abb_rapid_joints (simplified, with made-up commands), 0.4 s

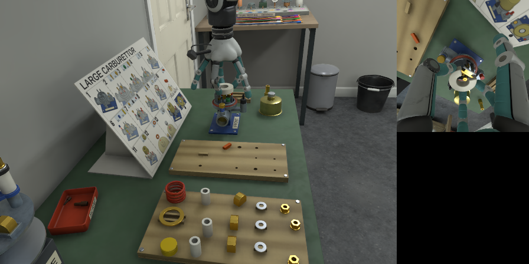R joints 16 40 83 0 57 75, 656 -171 133, 0 0 -100, -2 -100 0, 51, tips 0 -34 146, 90 -30 145, 20 27 146, -19 27 146, -89 -29 145. Torso joints 704. Base. Camera 298 615 492, 44 -74 -51, -88 -47 -7
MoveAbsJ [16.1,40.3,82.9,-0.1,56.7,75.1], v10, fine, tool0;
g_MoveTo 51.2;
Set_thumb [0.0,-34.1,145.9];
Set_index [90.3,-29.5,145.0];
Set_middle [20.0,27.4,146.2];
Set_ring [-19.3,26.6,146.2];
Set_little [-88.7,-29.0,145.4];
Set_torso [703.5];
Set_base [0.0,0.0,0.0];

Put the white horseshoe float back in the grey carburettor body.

MoveAbsJ [16.1,40.5,83.1,-0.1,56.3,76.6], v10, fine, tool0;
g_MoveTo 36.5;
Set_thumb [0.0,-25.1,142.6];
Set_index [90.9,-29.4,144.7];
Set_middle [14.8,20.9,143.8];
Set_ring [-14.5,19.6,143.4];
Set_little [-88.6,-29.1,145.5];
Set_base [0.1,-0.1,0.0];
